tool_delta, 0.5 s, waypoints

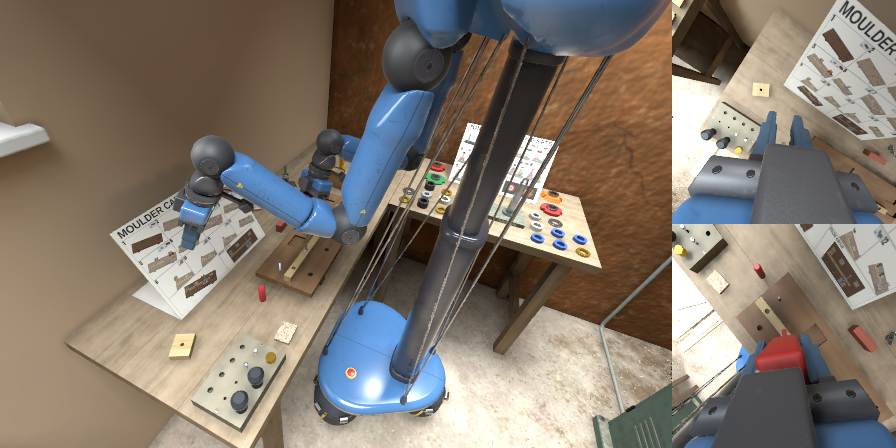R -50 584 772, -27 94 -22, -63 0 77, 46. L -287 491 526, -37 93 0, -1 0 100, 23. Base. Camera 814, 5 63 78, 100 -8 0

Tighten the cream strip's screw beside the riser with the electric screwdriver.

R497503487499499503490 L500501500 B500500500
